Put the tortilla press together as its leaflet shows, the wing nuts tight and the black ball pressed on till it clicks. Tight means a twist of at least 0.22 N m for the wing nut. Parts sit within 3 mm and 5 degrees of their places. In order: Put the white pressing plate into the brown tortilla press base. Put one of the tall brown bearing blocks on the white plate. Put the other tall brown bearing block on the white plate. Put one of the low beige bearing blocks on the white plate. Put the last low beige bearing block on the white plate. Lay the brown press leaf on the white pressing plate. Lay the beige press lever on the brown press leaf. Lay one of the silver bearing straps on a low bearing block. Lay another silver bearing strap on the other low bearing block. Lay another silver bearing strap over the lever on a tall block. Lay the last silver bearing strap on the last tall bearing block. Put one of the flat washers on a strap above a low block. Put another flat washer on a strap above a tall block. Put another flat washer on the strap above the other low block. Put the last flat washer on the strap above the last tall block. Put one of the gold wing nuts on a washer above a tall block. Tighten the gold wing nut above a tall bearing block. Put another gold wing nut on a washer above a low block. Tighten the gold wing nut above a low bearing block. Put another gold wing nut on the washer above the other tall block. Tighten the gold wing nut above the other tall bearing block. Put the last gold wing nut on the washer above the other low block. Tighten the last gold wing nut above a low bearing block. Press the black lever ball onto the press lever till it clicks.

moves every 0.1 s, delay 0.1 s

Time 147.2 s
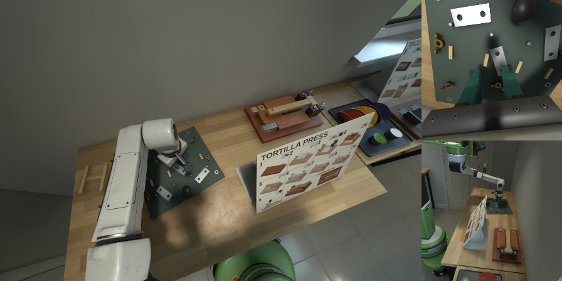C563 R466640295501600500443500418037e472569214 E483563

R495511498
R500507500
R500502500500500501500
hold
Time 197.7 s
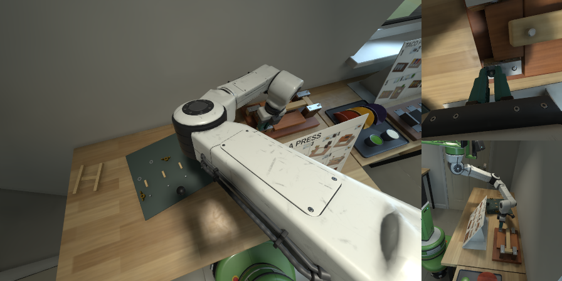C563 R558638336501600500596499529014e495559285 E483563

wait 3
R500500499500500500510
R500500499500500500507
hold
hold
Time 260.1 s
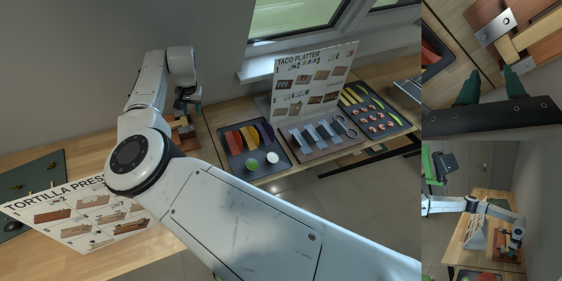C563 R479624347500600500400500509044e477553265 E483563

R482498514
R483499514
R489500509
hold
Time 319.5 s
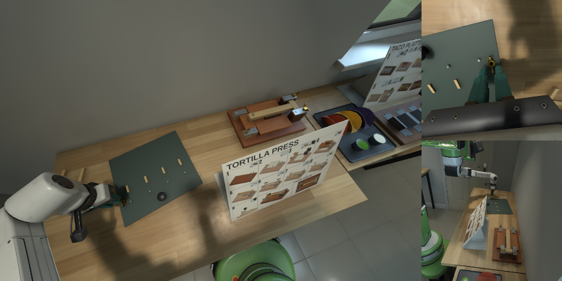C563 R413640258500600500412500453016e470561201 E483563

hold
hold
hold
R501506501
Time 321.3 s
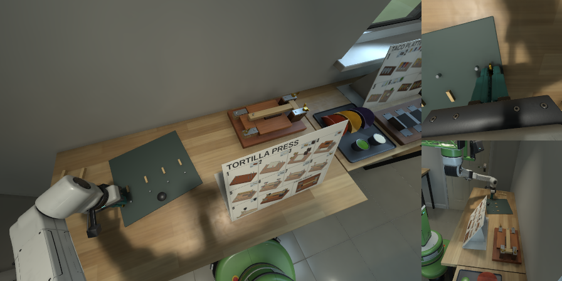C563 R413650259500600499411500454005e471566206 E483563

hold
hold
R500490500
R501481502
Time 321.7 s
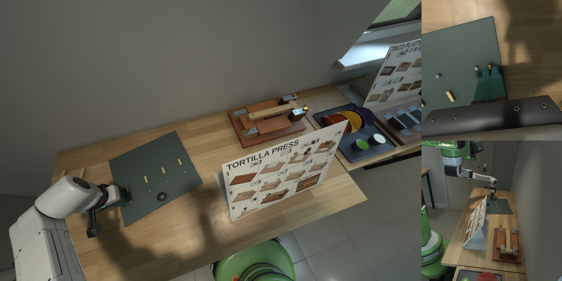C563 R413650259500600499411500454003e471566206 E483563

R502473511
R503471524
R504475538
R506483547
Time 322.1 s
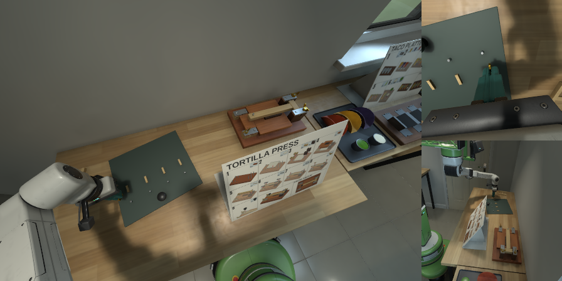C563 R414639265500600500411500454003e470562206 E483563

R506487550e492490538
R506488547
R505490540
R504492533
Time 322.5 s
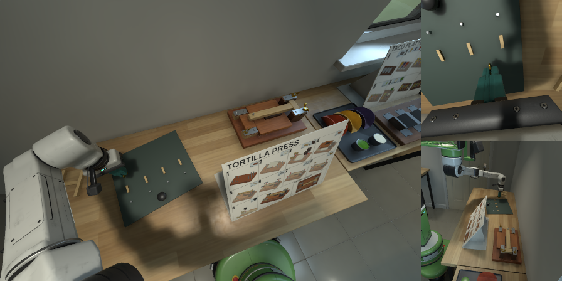C563 R417633286500600499411500454003e467557221 E483563

R503494523
R502496515
R501498507
R500499502
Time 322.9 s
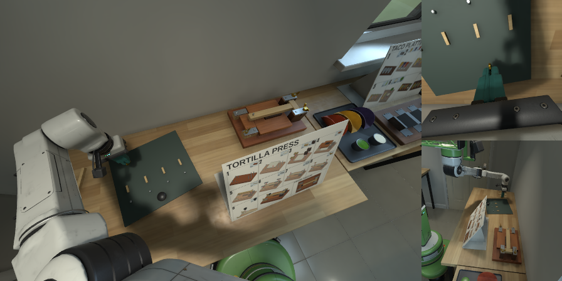C563 R418631294500600499411500454003e466556230 E483563

hold
hold
B500498500
B500491500
B500481500
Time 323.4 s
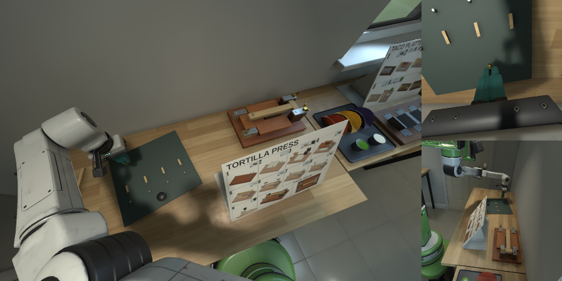C563 R418631295500600499411500454003e466556230 E483563

B500471500
B500462500
B500455500
B500448500
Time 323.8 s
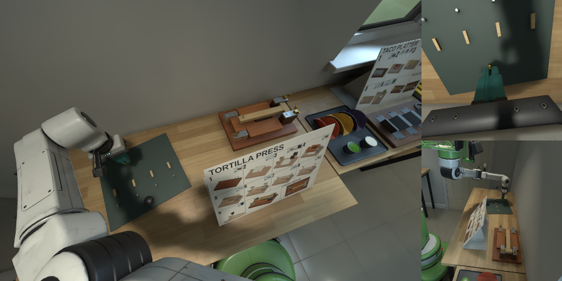C563 R418631295500600499411500454003e464556230 E483563

B500441500
B500437500
B500435500
B500434500
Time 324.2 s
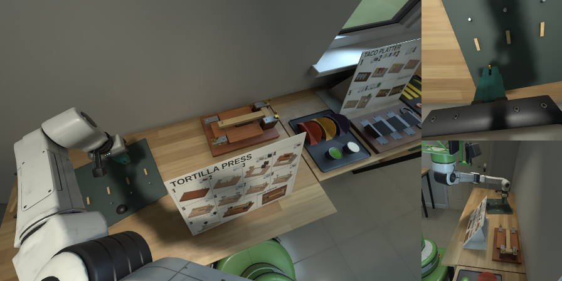C563 R418631295500600499411500454003e463556229 E483563

B500434499
B500436499
B500440500
B500446500
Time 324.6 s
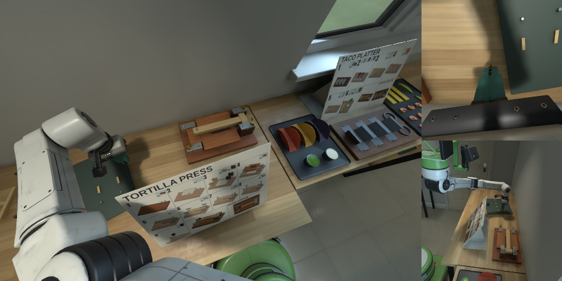C563 R417631295500600499411500454003e463556229 E483563

B500453500
B500461500
B500470500
B500480500
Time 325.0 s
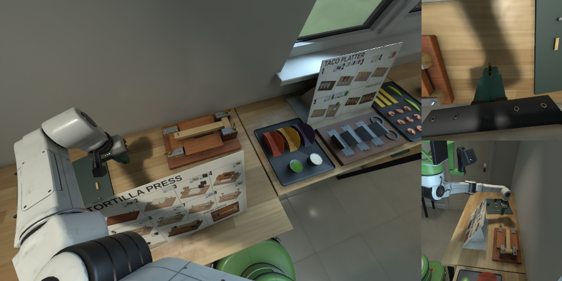C563 R417631294500600499411499454003e465556230 E483563

B500490500
hold
hold
hold
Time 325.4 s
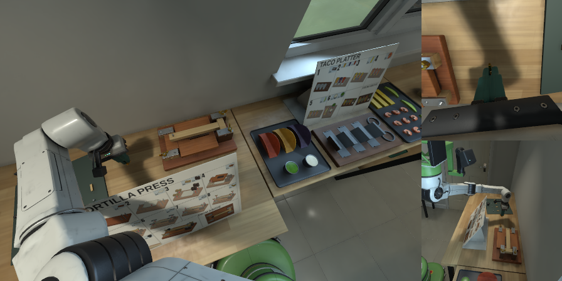C563 R417631294500600499411500454003e467556230 E483563

R501492501
R503485505
R510486517500501500500
R518493531500502500500
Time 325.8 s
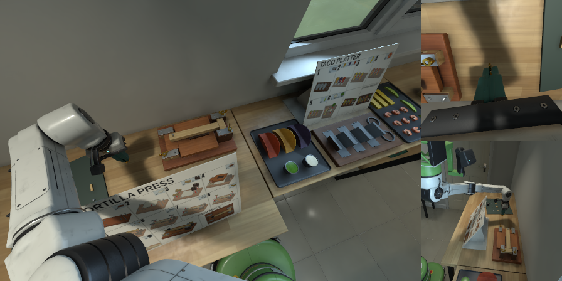C563 R418627296500600500411500454003e466555230 E483563

R523498541500502500500
R525500544500502500500
R526500545501502500500
R526500545
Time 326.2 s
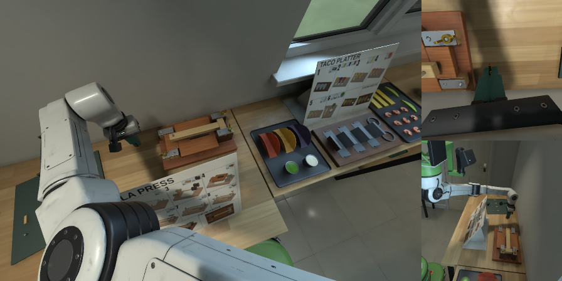C563 R428627313500600499410500456003e468554240 E483563

R524499542e509495535
R523500539
R519501532
R514505523
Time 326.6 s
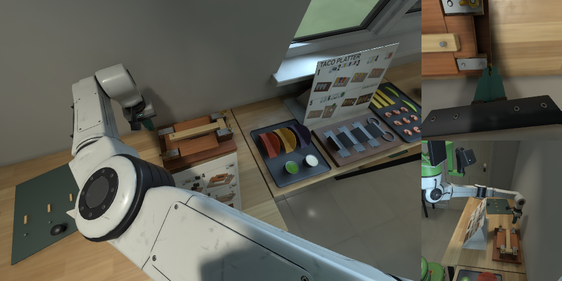C563 R438627330500600500410500457003e472553255 E483563

R507508512
R503510504
hold
hold
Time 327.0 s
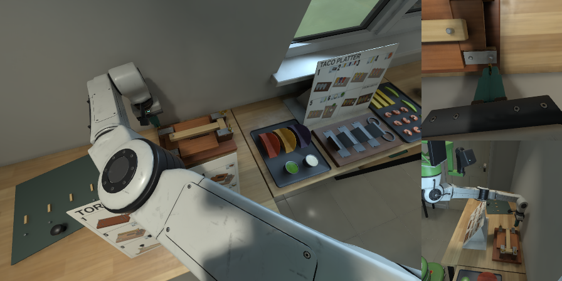C563 R441630335500600500410500457003e475554261 E483563

R499499500
hold
R500500500
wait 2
R502500495
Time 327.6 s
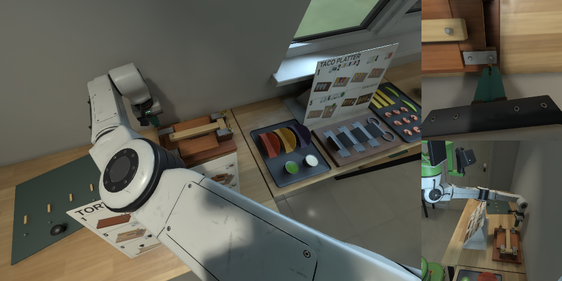C563 R441630335500600500410500457003e475555262 E483563

R505501490499500500500
R505501489
R505501492
R503501495
